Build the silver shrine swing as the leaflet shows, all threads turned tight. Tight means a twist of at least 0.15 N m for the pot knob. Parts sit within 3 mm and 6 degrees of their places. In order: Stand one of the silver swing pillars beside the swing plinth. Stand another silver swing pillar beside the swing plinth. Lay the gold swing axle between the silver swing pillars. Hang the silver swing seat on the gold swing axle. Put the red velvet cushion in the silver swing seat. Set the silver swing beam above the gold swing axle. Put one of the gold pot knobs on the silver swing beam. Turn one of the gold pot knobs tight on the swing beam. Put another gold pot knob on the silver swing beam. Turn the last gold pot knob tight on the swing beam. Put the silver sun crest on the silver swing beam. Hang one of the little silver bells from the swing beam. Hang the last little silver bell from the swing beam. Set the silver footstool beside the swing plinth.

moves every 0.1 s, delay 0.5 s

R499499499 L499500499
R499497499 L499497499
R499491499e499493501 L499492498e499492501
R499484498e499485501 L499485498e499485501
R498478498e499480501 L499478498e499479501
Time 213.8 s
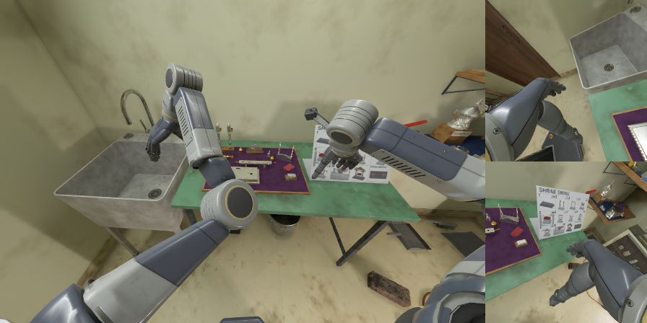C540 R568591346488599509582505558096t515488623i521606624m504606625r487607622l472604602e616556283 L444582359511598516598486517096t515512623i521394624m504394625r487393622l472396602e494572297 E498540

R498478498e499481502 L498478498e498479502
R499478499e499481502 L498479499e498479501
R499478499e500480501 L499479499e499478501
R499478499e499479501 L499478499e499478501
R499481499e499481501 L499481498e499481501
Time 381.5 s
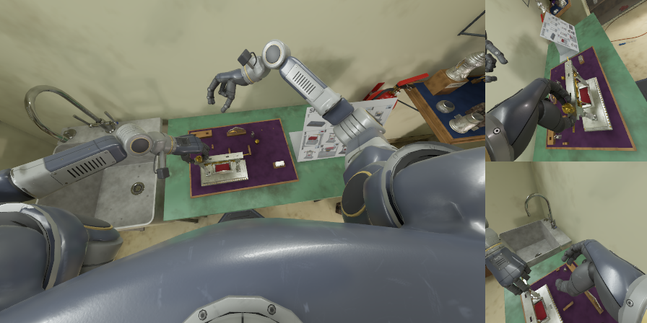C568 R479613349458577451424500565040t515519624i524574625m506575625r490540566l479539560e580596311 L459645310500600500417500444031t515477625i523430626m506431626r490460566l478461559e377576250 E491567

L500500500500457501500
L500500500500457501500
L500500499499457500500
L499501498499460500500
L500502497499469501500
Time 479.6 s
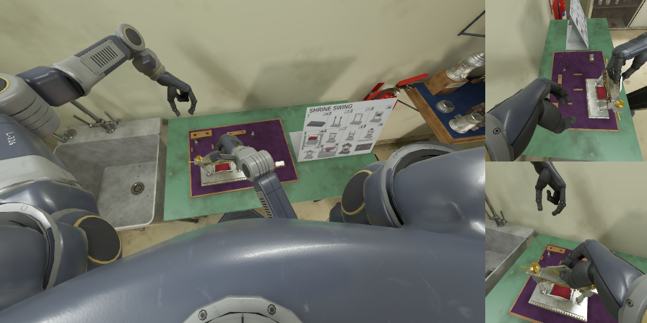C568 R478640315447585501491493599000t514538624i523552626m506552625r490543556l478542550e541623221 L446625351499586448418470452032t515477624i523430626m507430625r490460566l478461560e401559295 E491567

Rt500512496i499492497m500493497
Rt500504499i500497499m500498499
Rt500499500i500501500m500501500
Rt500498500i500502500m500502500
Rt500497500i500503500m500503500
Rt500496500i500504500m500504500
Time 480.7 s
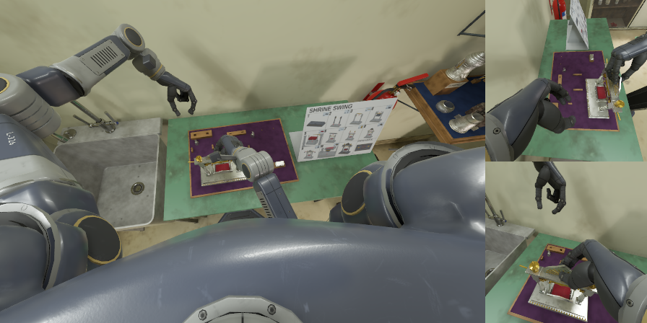C568 R478641315447585501491493599004t514535624i523554626m506555626r490543556l478542550e541623220 L446625351499586448418470452032t515477624i523430626m507430625r490460566l478461560e401559295 E491567

Rr500500502l501499503
Rr500500502
Rr500500502l500500502
Rr500500502
Rl500500501
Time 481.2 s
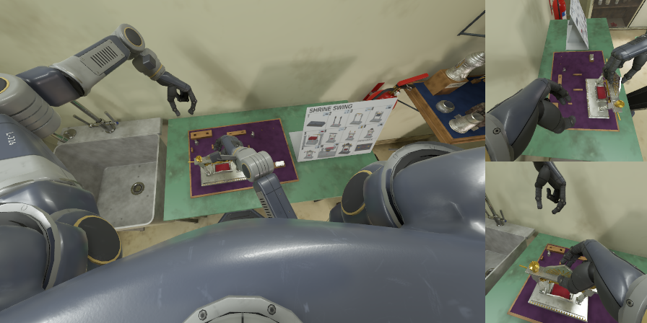C568 R478641315447585501491493599024t515527624i524566625m506566626r490541563l479539556e541623220 L446625351499586448418470452032t515477624i523430626m507430625r490460566l478461560e401559295 E491567

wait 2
Le500510499
Le500519499
Le501524498
Le503525499
Le504523498
Le506523499
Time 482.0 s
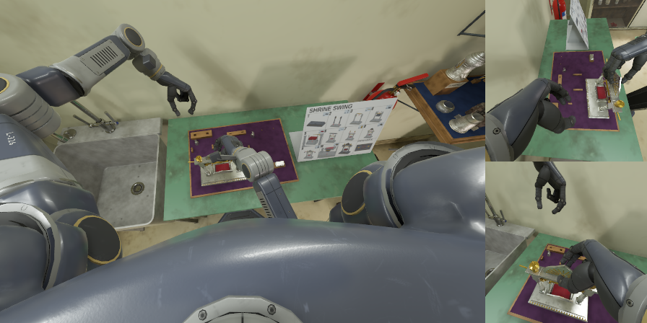C568 R478641315447585501491493599024t515527624i524566625m506566626r490541566l479538559e541623220 L446625351499586448418470452032t515477624i523430626m507430625r490460566l478461560e400560295 E491567

Le508522500
Le510522500
Le511521501
Le509515501
hold
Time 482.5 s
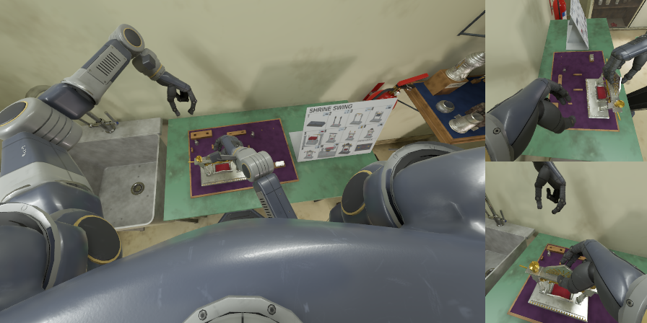C568 R478641315447585501491493599024t515527624i524566625m506566626r490541566l479538559e542623220 L446625351499586448418470452032t515477624i523430626m507430625r490460566l478461560e401573293 E491567

hold
hold
Lt500502500i500497500m500501499
Lt500510502i499487502m499512491
Lt500523501i496474501m498522475
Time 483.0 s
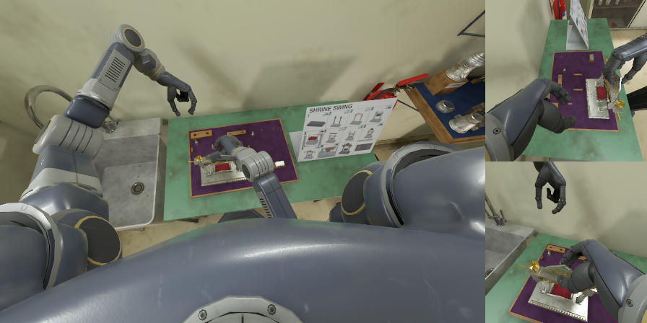C568 R478641315447585501491493599024t515527624i524566625m506567626r490541566l479538559e541623220 L446625351499586448418470452032t515477624i523430626m507430625r490460566l478461560e405582293 E491567

Lt500530499i495470498m499525460
Lt501526497i495477496m499514462
Lt500516497m500506477
Li496496498m501501490
Lm501500495
Li498500500
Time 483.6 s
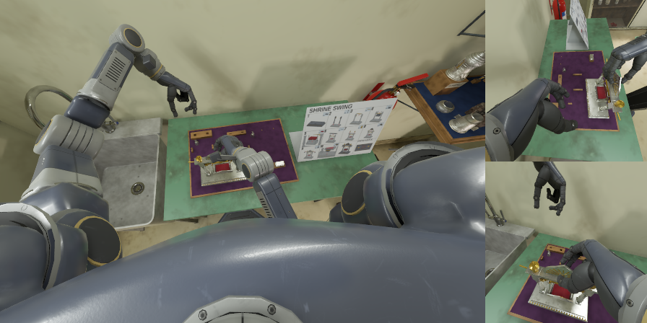C568 R478641315447585501491493599024t515527624i524566625m506567626r490541566l479538559e541623220 L446625351499586448418470452052t515497626i522407627m505451602r490460566l478461560e405582293 E491567

hold
Lm500500499
R501499499 Lt500493502i499507502
R504494498 L501502499502501501500t500484502i499511502
R509488498 L500506499504502501500t500486501i500511501
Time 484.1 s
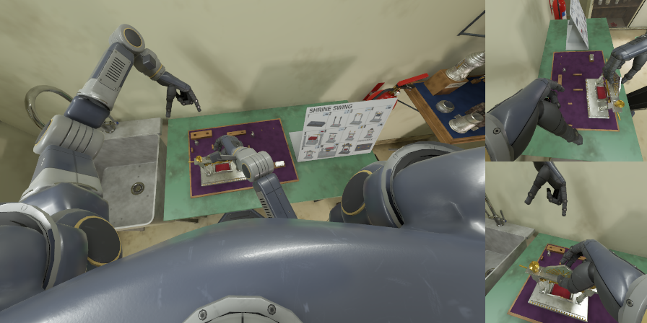C568 R478641315447585501491493599024t515527624i524566625m506567626r490541566l479538559e541623220 L446625351499586448418470452072t515513623i516395624m506457575r490460566l478461560e405582293 E491567

R513482499 L500511499508503501500t500489500i500512500
R515477499 L499516500511504502500t500492499i500510499
R511475502497504500500 L498521500513504502500t500488500i500511500
R506476506494508498500 L498524500515505502500t500487500i500512500
R501484505495511495500e501514538 L497525500516506503500t500488500i500513500
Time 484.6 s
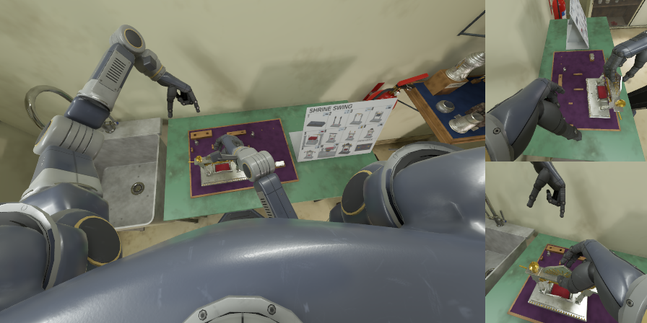C568 R480639315447585501491493599024t515527624i524566625m506567626r490541566l479538559e542622220 L446626351497587451417470452054t515500625i515405626m506457575r490460566l478461560e405583292 E491567

R496492500498513494500e493505520 L497525501517506503500t500490500i500511500
R493496496499512495500e485499504 L497525500517506503500t501497500i501505500m500500499
R492496495500508496500e480495497 L497525499517506503500t500502500i500501500m500499500
R493496496500505497500e482494496 L497525498516506502500t500500499i500502500
R496497498500504498500 L497525499516506502500t501488497i501514497m500500499r500500499l501500499
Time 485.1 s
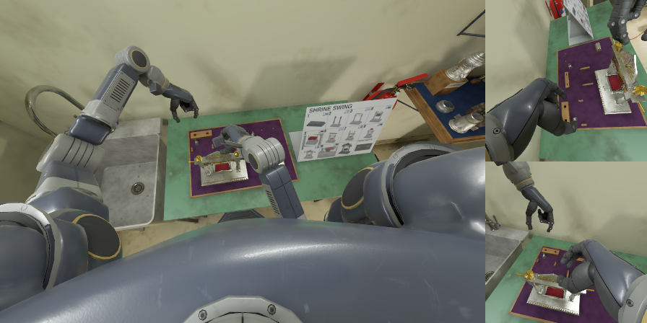C568 R484627317450587501502499600024t515527624i524566625m506567626r490541566l479538559e542628233 L444639352490596475414479454030t515484624i515422625m506457575r490460566l478461560e401592284 E491567

R499499499 L498526501517506503500t500499500i500501500m500500501r500500501l501500500
R500499499500501500500 L498527501516506503500t501489499i501510498m500500499r500500499l501500499e504519475
L498526500516506503500t499503501i499494501m500500501r500500501l500500501e505518476
L497526500517506503500i499496501e508519475
L497526500517506502500t499505501
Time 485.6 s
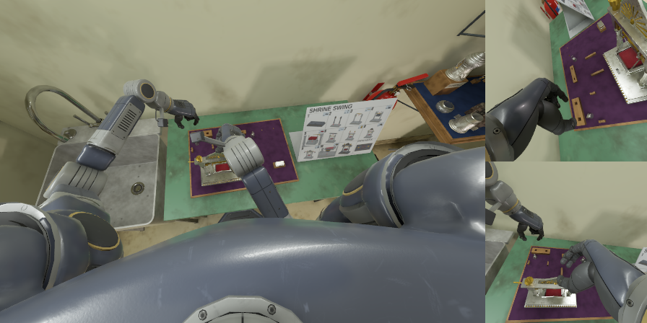C568 R481626316458590508517499598024t515527624i524566625m506567626r490541566l479538559e534626233 L442653354484598508410488459021t515479624i515430625m506456574r490460566l478461559e400603270 E491567

L497526500516506502500
L497527500516506503500
R501500500 L497527501516506503500
L497526501516505503500
L497524501515505503500
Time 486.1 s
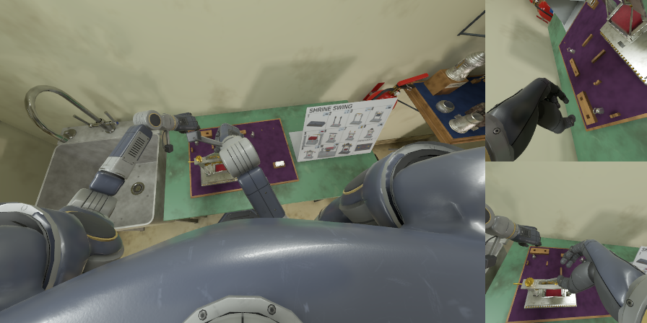C568 R480625316458591508518499598024t515527624i524566625m506567626r490541566l479538559e533625232 L440668356482590540406496467019t515477624i515430625m506456574r490460566l479461560e404614256 E491567

L498519500512505503500
L499514500509504502500
L499510500507502502500
L500506499504501501500
L500503499503501501500
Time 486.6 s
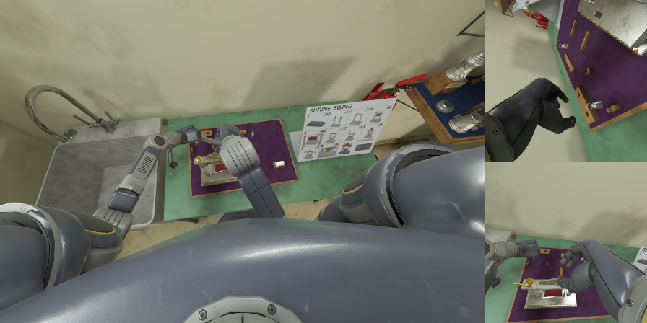C568 R480625316458590508518499598024t515527624i524566625m506567626r490541566l479538559e533625232 L438682358483573566403500476020t515478624i515429626m506456574r490460566l479461560e414622247 E491567

L500502500
hold
hold
L501499499
hold
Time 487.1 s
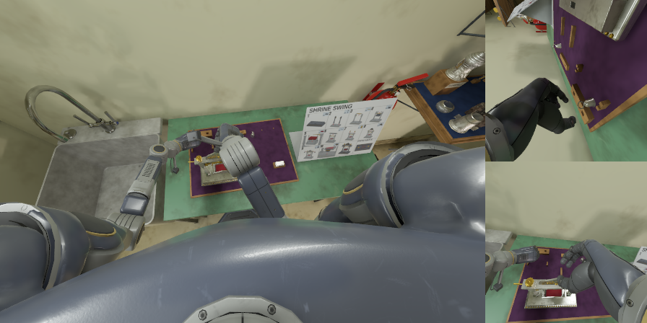C568 R480625316458590508518499598024t515527624i524566625m506567626r490541566l479538559e533625232 L437688359484564575402500479020t515478624i515429626m506456574r490460566l479461560e419625246 E491567

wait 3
L502499500
hold
hold
L501505499500501500500
L501511498501502500500
L501514498501503500500
L502516498500503500500
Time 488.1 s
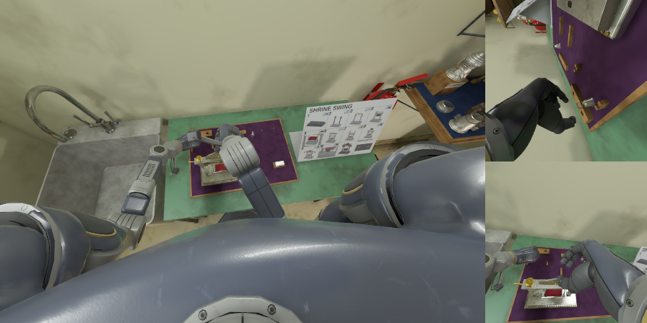C568 R480625316458590508518499598024t515527624i524566625m506567626r490541566l479538559e533625232 L437688359484564575402499480020t515478624i515429626m506456574r490460566l479461560e420625246 E491567

L501516499500502500500
L501514499500502500500
L501510499500502500500
L501507498
L501504499500501500500
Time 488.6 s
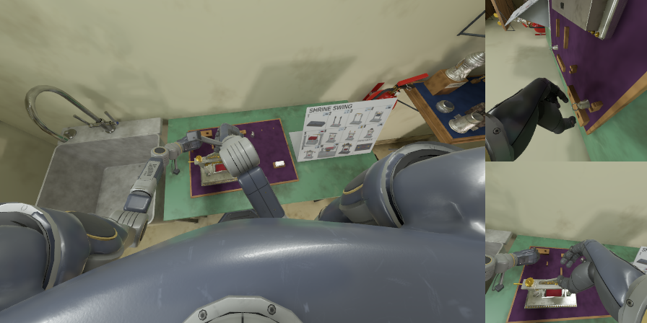C568 R480625316458590508518499598024t515527624i524566625m506567626r490541566l479538559e533625232 L437693359487564576401500483020t515478624i515429626m506456574r490460566l479461560e421625250 E491567

L501503499e510502504
Le511503502
L502501498
hold
hold
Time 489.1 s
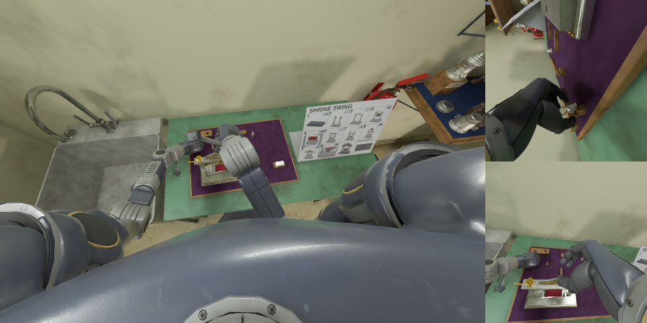C568 R480625316458590508518499598024t515527624i524566625m506567626r490541566l479538559e533625232 L437700359489564576401500486020t515478624i515429626m506456574r490460566l479461560e422625254 E491567

hold
hold
Lt500494500i500506500
hold
Lt500494500i500506500
Lt500495500i500506500
